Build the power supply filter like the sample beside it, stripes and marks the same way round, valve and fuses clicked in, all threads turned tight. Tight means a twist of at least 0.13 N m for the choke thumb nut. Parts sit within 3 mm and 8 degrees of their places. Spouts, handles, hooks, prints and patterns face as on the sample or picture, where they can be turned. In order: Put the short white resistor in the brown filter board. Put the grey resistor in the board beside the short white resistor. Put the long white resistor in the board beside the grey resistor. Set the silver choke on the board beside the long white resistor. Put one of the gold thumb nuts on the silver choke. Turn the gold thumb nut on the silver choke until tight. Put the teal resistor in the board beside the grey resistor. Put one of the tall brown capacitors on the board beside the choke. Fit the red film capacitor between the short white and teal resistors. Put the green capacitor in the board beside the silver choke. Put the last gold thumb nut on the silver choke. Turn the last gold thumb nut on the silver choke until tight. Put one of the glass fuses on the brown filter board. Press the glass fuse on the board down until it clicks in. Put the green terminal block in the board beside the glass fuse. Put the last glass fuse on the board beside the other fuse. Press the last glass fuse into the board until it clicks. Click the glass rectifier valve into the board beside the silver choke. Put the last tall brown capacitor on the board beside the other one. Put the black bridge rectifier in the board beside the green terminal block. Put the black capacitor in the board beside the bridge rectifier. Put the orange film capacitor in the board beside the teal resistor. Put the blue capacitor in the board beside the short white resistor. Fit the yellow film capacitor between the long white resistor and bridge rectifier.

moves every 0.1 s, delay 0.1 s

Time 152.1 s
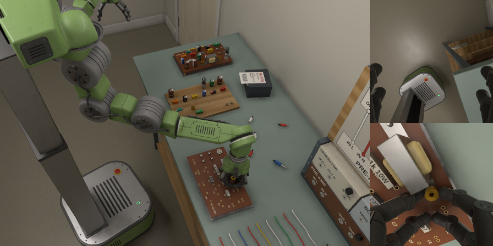C552 R547779391500600492600500493017t518484646i518517646m482508644r482492644e472709413 L410742607500600500600500498126t518574647i518426647m482426647r482574647e385700536

R507500503500442500500i500502500m500504501r500496501
R506500504500442500500t500502501i500498501m500504503r500496503
R505499504500445500500t500504500i500496500
R503499504500456500500t500504500i500495500
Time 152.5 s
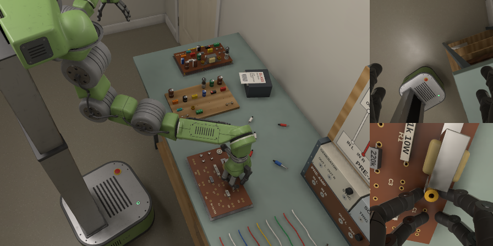C552 R550779392505600494573500568018t519484647i518518647m482513646r482488646e472712413 L410742607500600500600500498126t518574647i518426647m482426647r482574647e385700536

R500499501500490500500i500496499m500497499r500503499
R497500497500525500500t500509496i500486494m500486494r500514494
R494500495500548500500t500516493i500477489m500478489r500523489
R492499495500555500500t500515493
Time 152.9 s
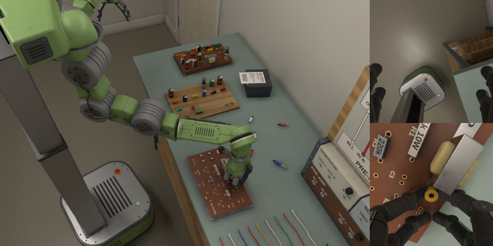C552 R550779392505600494573500569012t518487646i518515646m482506644r482494644e472713413 L410742607500600500600500498126t518574647i518426647m482426647r482574647e385700536

R491499497500558500500t500514494i500479491m500485493r500514493
R491498498500557500500t500510496i500485494m500490495r500510495
R491498500500554500500t500503499i500495499m500496499r500503499
R493499500500544500500t500499500i500501500m500501500r500499500
